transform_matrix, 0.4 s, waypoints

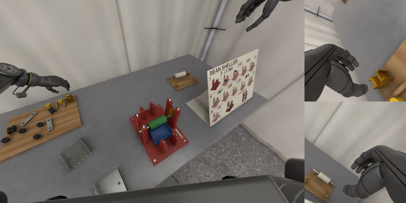R 531 -360 1160, 28 10 -96, 90 33 29, 35, tips 12 15 104, 18 63 105, 3 63 105, -11 64 102, -23 65 92. L 610 468 843, 32 13 -94, -38 93 0, 39, tips 13 -14 105, 18 -65 105, 3 -65 105, -11 -66 102, -23 -68 92. Base. Camera 130 -7 1261, 64 -6 -77, -9 -100 0
right matrix: -0.345 0.897 0.277 0.531 0.939 0.331 0.098 -0.360 -0.003 0.294 -0.956 1.160; gripper: 0.035; thumb: 0.012 0.015 0.104; index: 0.018 0.063 0.105; middle: 0.003 0.063 0.105; ring: -0.011 0.064 0.102; little: -0.023 0.065 0.092
left matrix: -0.870 -0.378 0.316 0.610 -0.356 0.926 0.128 0.468 -0.341 -0.001 -0.940 0.843; gripper: 0.039; thumb: 0.013 -0.014 0.105; index: 0.018 -0.065 0.105; middle: 0.003 -0.065 0.105; ring: -0.011 -0.066 0.102; little: -0.023 -0.068 0.092
base: 0.000 0.000 0.000

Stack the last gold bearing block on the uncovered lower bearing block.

right matrix: -0.345 0.897 0.277 0.531 0.939 0.331 0.098 -0.360 -0.004 0.293 -0.956 1.159
left matrix: -0.873 -0.370 0.317 0.611 -0.349 0.929 0.125 0.473 -0.341 -0.001 -0.940 0.765; ring: -0.011 -0.067 0.102; little: -0.023 -0.067 0.092
